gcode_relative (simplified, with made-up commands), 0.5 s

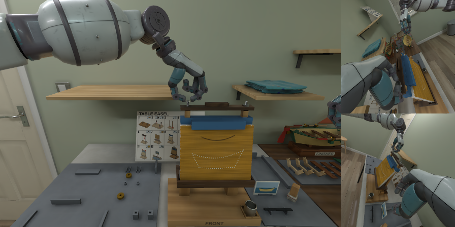R 646 -511 1206, 11 17 -98, 55 81 21, 34, tips 21 31 153, 33 85 154, 9 86 154. L 762 -57 1243, 2 3 -100, -26 96 2, 5, tips 24 -41 133, 26 -77 135, 9 -55 81. Base. Head 0 20. Camera 242 0 1389, 94 0 -34, 0 -100 0

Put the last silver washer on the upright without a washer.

T1 G91 G1 X0.0 Y0.0 Z0.0 A0.0 B0.0 C0.0 S34.0
T2 G91 G1 X0.1 Y-0.1 Z-13.5 A0.0 B0.0 C0.0 S0.4
